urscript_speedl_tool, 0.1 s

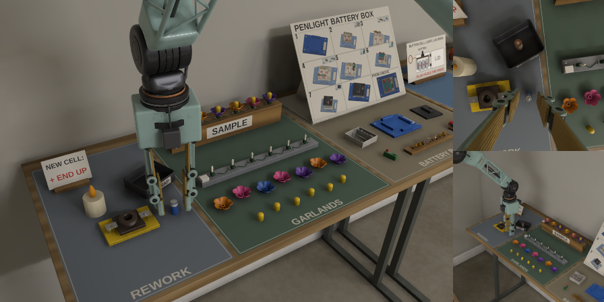R -109 576 682, 0 100 0, 96 0 27, 44. Camera 613, 0 55 84, 100 -1 0

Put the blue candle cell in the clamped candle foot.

speedl(in_tool([0.000, 0.000, 0.000, 0.00, 0.00, 0.00]), a=5)
rq_move(244)
